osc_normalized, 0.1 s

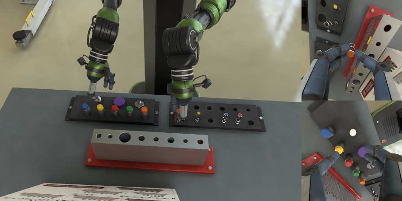R 437 -231 105, 0 0 -100, -91 41 0, 55, tips 0 -36 146, 12 35 147, -12 35 147. L 565 43 179, -5 0 -100, 97 22 -5, 8, tips 0 13 145, 12 -12 146, -12 -12 147. Base. Camera 1093 -9 861, -64 -4 -77, -7 100 0

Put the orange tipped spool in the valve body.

[0.000, 0.000, 0.000, 0.000, 0.000, 0.000, 0.13, 0.000, 0.000, 0.000, 0.000, 0.000, 0.000, 0.000, 0.000, 0.000, 0.083, -0.122, 0.023, 0.000, -0.002, -0.028, 1.00, 0.000, 0.000, 0.000, 0.000, 0.000, 0.000, 0.000, 0.000, 0.000, 0.000, 0.000, 0.000]
